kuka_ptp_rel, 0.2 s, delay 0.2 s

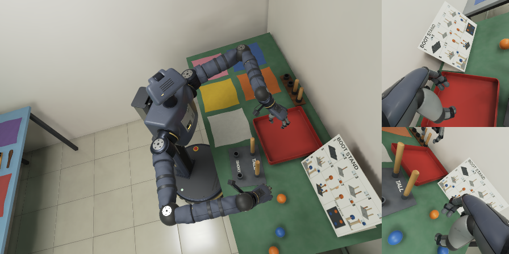R joints 101 64 -97 92 113 -60 -31, 562 -296 253, 0 0 -100, 58 81 0, 45, tips 15 17 124, 24 77 125, 6 77 125, -10 40 66, -21 39 60. L joints 99 41 -94 105 -112 67 -125, 580 117 246, 0 0 -100, -96 26 0, 44, tips 15 -17 124, 24 -76 125, 6 -77 125, -10 -40 66, -22 -40 59. Torso joints 699. Base. Camera 599 -632 1489, -33 43 -84, 93 31 -21

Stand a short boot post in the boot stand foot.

R: GRIP(44.6)
L: PTP_REL {A1 -0.68, A2 4.61, A3 -0.04, A4 -1.05, A5 -0.23, A6 -0.76, A7 -1.81}
L: GRIP(44.6)
